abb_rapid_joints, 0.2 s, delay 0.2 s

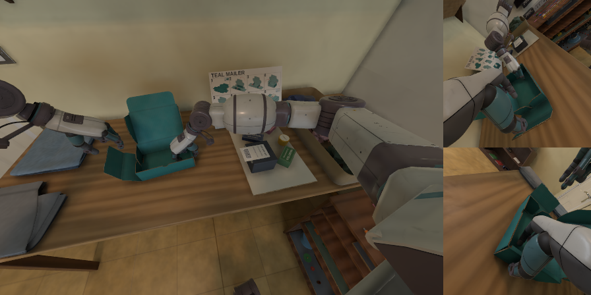R joints 96 45 -82 107 75 -54 -27, 679 -64 27, 16 -12 -98, 12 99 -10, 31, tips 21 23 153, 21 95 154, 9 54 87. L joints 102 56 -70 103 104 -68 -56, 706 197 186, 17 2 -99, 8 100 4, 38, tips 21 -17 153, 21 -97 155, 8 -55 93. Torso joints 403. Base. Camera 214 -32 591, 60 -27 -75, -42 -91 0
T_ROB_R: MoveAbsJ [95.7,45.0,-82.2,107.0,75.5,-53.6,-26.7], vmax, fine, tool0;
T_ROB_R: g_MoveTo 30.7;
T_ROB_R: Set_thumb [21.4,23.2,153.3];
T_ROB_R: Set_index [21.4,95.0,153.7];
T_ROB_R: Set_middle [8.9,53.8,87.4];
T_ROB_L: MoveAbsJ [102.0,55.8,-70.4,102.8,103.7,-68.3,-56.2], vmax, fine, tool0;
T_ROB_L: g_MoveTo 38.4;
T_ROB_L: Set_thumb [21.3,-16.9,153.3];
T_ROB_L: Set_index [21.5,-97.0,154.7];
T_ROB_L: Set_middle [8.5,-54.5,92.6];
Set_torso [403.0];
Set_base [0.0,0.0,0.0];

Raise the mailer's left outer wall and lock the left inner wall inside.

T_ROB_R: MoveAbsJ [95.7,44.0,-83.5,105.7,74.4,-55.3,-26.5], vmax, fine, tool0;
T_ROB_R: g_MoveTo 15.3;
T_ROB_R: Set_thumb [22.4,36.7,151.2];
T_ROB_R: Set_index [23.4,81.4,152.6];
T_ROB_R: Set_middle [9.0,53.7,80.9];
T_ROB_L: MoveAbsJ [94.5,59.6,-64.0,96.6,118.9,-67.1,-72.5], vmax, fine, tool0;
T_ROB_L: g_MoveTo 30.3;
T_ROB_L: Set_thumb [21.4,-23.5,152.8];
T_ROB_L: Set_index [21.5,-91.1,154.2];
T_ROB_L: Set_middle [8.5,-54.5,92.7];
Set_base [-0.1,-0.1,0.0];
